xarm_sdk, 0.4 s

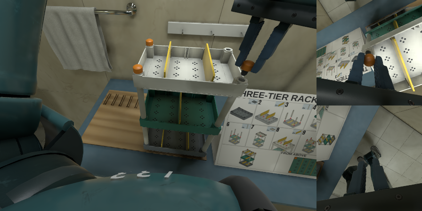R 330 -279 253, 1 1 -100, -43 -90 -1, 14. L 385 2 420, 0 0 -100, 32 95 0, 19. Base. Head 29 47. Camera 99 38 552, 60 33 -73, 48 -88 0
right.set_servo_cartesian([330.5, -279.4, 253.3, -179.5, -0.3, -25.7])
right.set_gripper_position(107)
left.set_servo_cartesian([385.2, 2.2, 419.8, -179.8, -0.2, 161.0])
left.set_gripper_position(150)
base.move(0.0, 0.0, 0.0)
head.move(28.6, 46.9)

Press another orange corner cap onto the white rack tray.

right.set_servo_cartesian([330.4, -279.7, 253.5, -179.5, -0.3, -25.7])
left.set_servo_cartesian([386.2, 0.0, 410.8, -180.2, 0.1, 161.0])
left.set_gripper_position(3)
